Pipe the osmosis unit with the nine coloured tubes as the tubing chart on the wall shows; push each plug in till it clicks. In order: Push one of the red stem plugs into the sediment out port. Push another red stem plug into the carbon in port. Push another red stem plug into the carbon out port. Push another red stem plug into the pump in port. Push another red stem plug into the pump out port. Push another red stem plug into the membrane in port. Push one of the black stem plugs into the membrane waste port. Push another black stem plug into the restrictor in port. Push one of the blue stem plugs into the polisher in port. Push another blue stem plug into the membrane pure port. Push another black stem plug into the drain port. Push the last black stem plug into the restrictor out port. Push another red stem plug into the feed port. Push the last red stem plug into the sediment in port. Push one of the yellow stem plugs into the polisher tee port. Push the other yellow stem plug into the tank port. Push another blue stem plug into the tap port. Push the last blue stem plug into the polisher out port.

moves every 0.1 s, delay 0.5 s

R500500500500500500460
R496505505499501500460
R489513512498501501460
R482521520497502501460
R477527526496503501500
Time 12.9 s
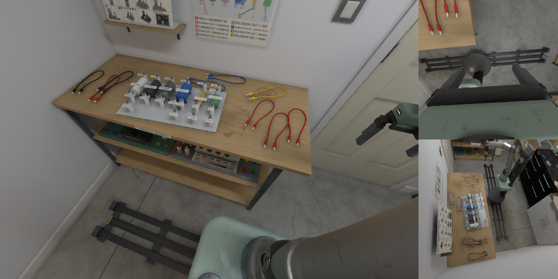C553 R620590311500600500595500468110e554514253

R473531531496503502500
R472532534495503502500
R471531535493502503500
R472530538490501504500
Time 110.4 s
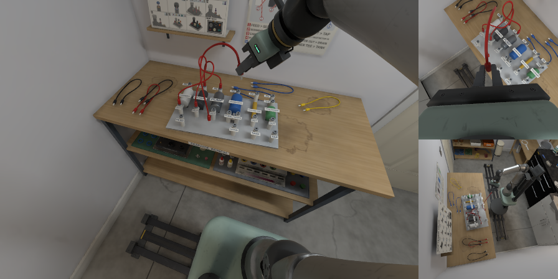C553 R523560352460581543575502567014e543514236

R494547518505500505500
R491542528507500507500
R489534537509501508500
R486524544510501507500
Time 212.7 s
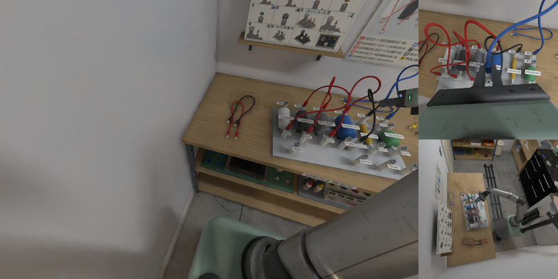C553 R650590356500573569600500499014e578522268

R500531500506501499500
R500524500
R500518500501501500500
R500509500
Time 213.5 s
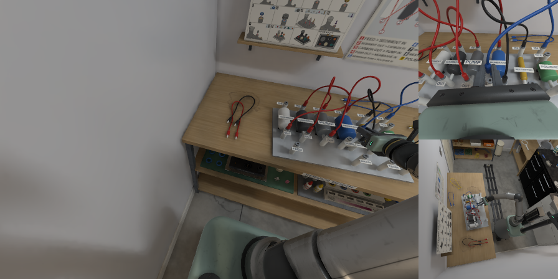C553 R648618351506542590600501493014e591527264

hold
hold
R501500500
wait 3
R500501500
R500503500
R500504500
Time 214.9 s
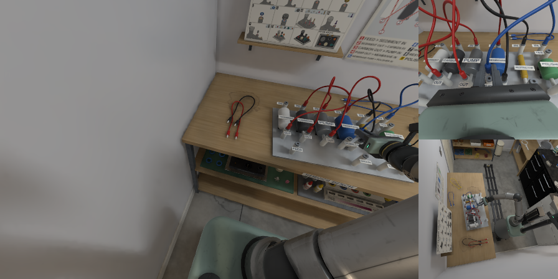C553 R648620351506542591600501493014e593529265

R500505500
R500505500
R500504500
R500505500
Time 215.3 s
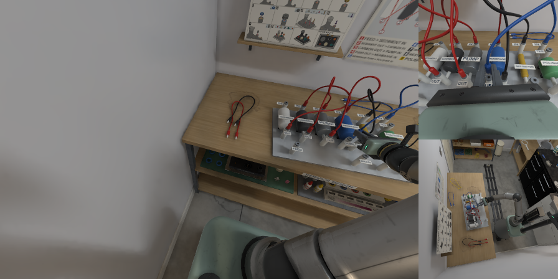C553 R648622351507542591600500493014e594529265

R500506500
R500505500
R500505500
R500506500
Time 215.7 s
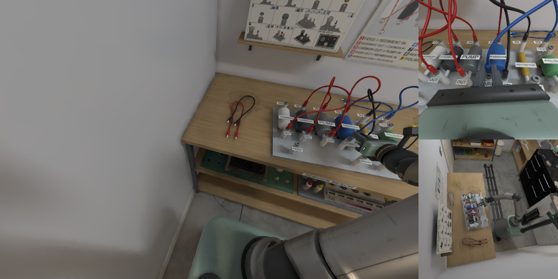C553 R648624351507542591600500493014e595530266

R501506499
R501507500
R501507499
R501508500
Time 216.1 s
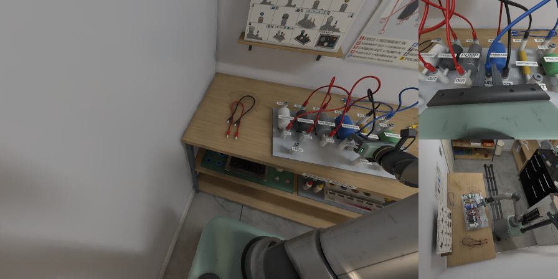C553 R648626351507542591600500493014e597531266

R501510500
R501511500498500500500
R501510500
hold
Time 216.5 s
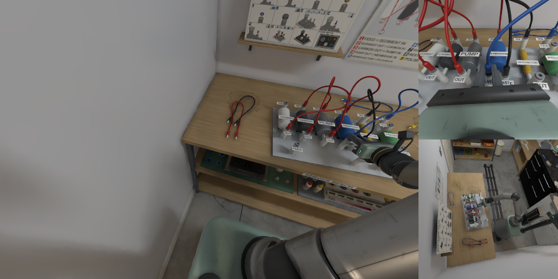C553 R648628352506541591600500493014e598532267

hold
R501506499
R501504499
R501502499
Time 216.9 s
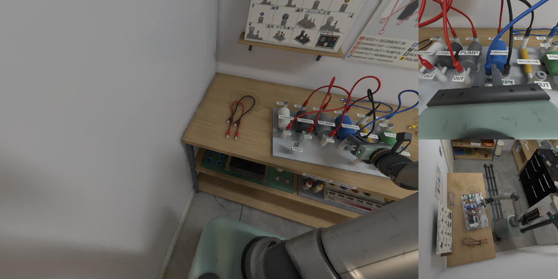C553 R648629352506540591600500493014e600533267

R501500499
R501499499
hold
hold
R501499499500500500513
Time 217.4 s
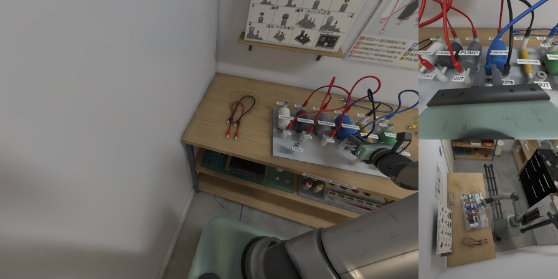C553 R648629351506541591600500493014e599533267

hold
hold
hold
R500499497500500500503
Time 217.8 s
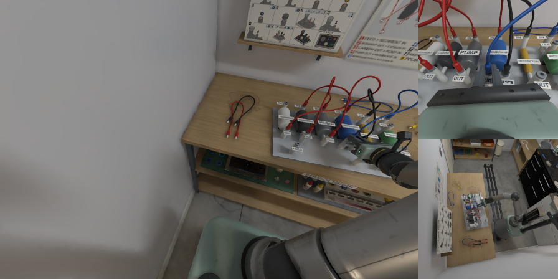C553 R648629351506542591600500493014e599533267

R499493487
R498485474
R496477463499500500500
R493471462497499500500
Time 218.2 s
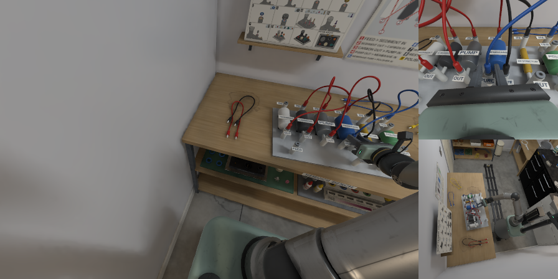C553 R648629351506542591600500493027e599533267

R486461481490497500500
R480455503483496501500
R476455521480495501500
R476459529479495500500
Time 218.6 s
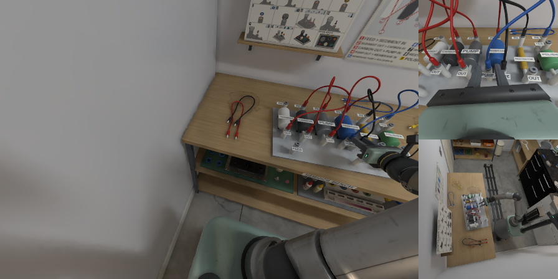C553 R648624343506542591600500493030e596530264

R474464534478496500500
R469468534479499500500
R462478533480504501500
R456487530480509501500
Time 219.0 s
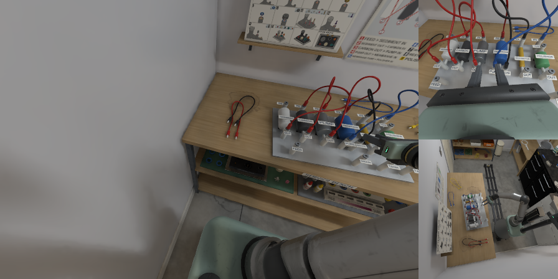C553 R641607338502557582600500497030e578520257

R451499526482513501500
R449509522485516502500
R448518521485518503500
R450523522483518504500
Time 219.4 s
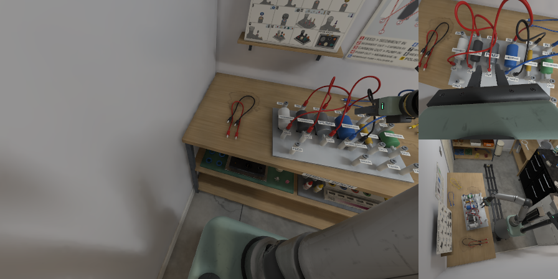C553 R628592352499580560600500501030e565517259

R452526524481516506500
R453528525481515508500
R454530526480514509500
R455531526480513510500
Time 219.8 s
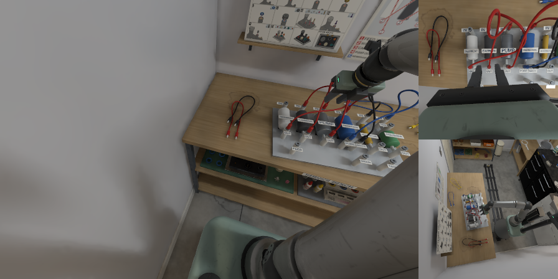C553 R606592364507593537598500481030e559517264

R456533527480513512500
R457533527480513513500
R457535526481512514500
R457535524482511515500
